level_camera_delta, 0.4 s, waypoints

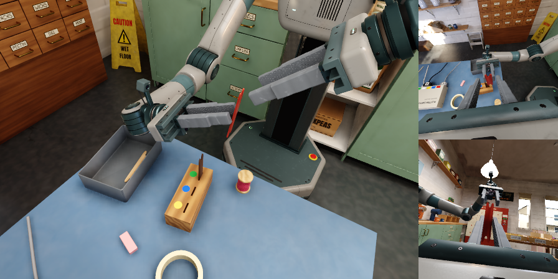R 52 327 393, 83 -42 -37, -41 0 -91, 24. L 104 247 369, -68 66 31, 41 0 91, 46. Camera 587, 3 72 70, 100 -5 0

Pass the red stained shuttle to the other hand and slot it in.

R500500500500500500476 L489511505500499501494
